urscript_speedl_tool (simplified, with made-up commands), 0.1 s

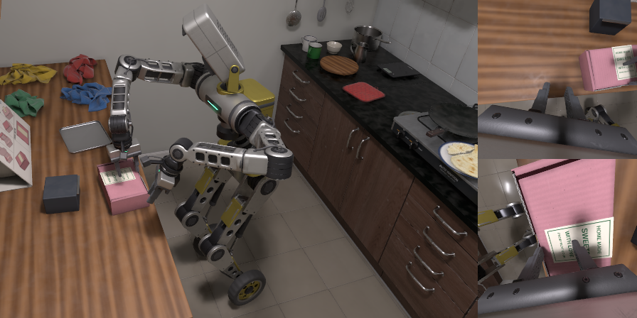R -324 1060 1277, 8 100 3, -89 9 -46, 56. L -200 975 1055, -46 89 -4, -9 0 100, 30. Base. Camera 1141, 5 60 79, 100 -8 0

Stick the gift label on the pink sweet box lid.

right: speedl(in_tool([0.003, -0.001, -0.023, 0.00, 0.00, 0.00]), a=5)
right: rq_move(125)
left: speedl(in_tool([0.000, 0.000, 0.000, 0.00, 0.00, 0.00]), a=5)
left: rq_move(186)
set_base([0.000, 0.000, 0.00])
